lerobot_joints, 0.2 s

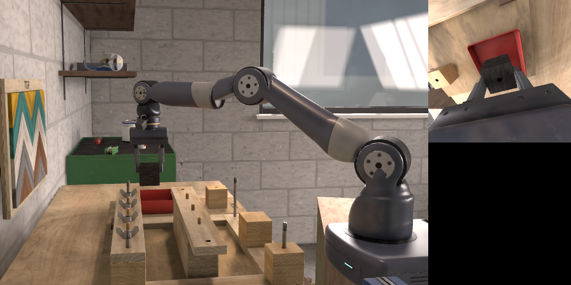R joints 37 67 22 0 91 -127, 587 -399 146, 0 0 -100, 100 0 0, 57. Torso joints 545. Base. Camera 634 1034 403, -16 -98 -13, -99 17 1
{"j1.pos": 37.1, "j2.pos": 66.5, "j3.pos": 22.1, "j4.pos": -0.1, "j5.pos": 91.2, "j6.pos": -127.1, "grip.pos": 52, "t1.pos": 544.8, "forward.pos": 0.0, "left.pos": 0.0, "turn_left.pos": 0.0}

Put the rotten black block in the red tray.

{"j1.pos": 37.1, "j2.pos": 67.7, "j3.pos": 22.6, "j4.pos": -0.1, "j5.pos": 89.1, "j6.pos": -127.2, "grip.pos": 40, "t1.pos": 544.9, "forward.pos": 0.0, "left.pos": 0.0, "turn_left.pos": 0.0}
